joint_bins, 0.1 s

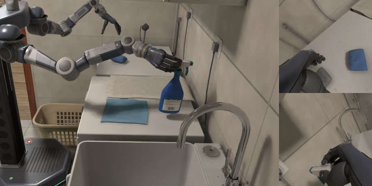R joints 18 84 -44 35 -11 -49 127, 852 -361 300, 95 6 -31, 11 -98 14, 15, tips 15 36 123, 22 65 124, 4 68 126, -13 65 122, -28 65 109. L joints 68 77 -45 83 65 -94 1, 516 446 178, 0 0 -100, -100 0 0, 96, tips 15 12 123, 21 -106 124, 4 -106 125, -13 -107 122, -28 -104 102. Torso joints 498. Camera 620 -1495 744, 6 88 -47, 100 -4 5

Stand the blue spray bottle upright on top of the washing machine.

125 127 128 132 129 127 125 0 128 128 128 128 128 128 128 128 128 128 128 128 128 128 128 128 128 128 128 128 128 128 255 128 128 128 128 128 128 128 128 128 128 128 128 128 128 128 128
